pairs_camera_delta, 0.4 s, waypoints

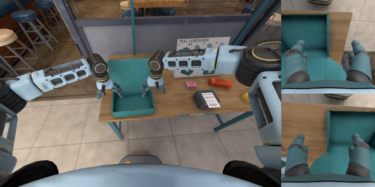R 77 -13 620, 1 58 81, -99 12 -7, 112, tips 18 -67 131, 19 67 132, -19 66 131, -19 -66 131. L -182 4 608, 0 58 81, -100 8 -6, 112, tips 19 66 131, 19 -66 131, -19 -66 131, -19 66 131. Base. Head 0 54. Camera 1431, 0 -58 -81

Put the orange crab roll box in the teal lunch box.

R: position x=+16 y=+2 z=-1 rotation rx=-0.1 ry=+2.4 rz=+3.2 grip=-6 thumb thumb_x=+0 thumb_y=+9 thumb_z=+0 index index_x=+0 index_y=-9 index_z=+0 middle middle_x=+0 middle_y=-8 middle_z=+0 ring ring_x=+0 ring_y=+9 ring_z=+0 | L: position x=-13 y=+3 z=-5 grip=-1 thumb thumb_x=+0 thumb_y=+0 thumb_z=+0 index index_x=+0 index_y=+0 index_z=+0 middle middle_x=+0 middle_y=+0 middle_z=+0 ring ring_x=+0 ring_y=+0 ring_z=+0
